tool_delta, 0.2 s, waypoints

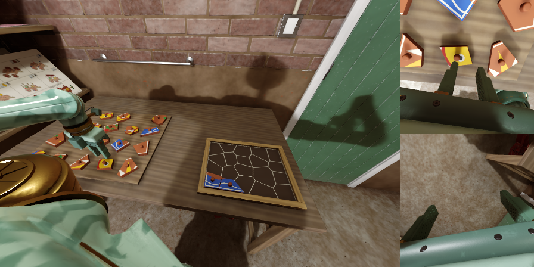R 469 288 -66, 0 100 1, -48 -1 88, 110. L -373 396 326, 1 100 0, 97 -1 -25, 32. Base. Head 37 42. Camera 1287, 0 67 74, 100 0 0

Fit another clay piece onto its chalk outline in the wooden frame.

R500500500 L492481506500500513500 B500500500
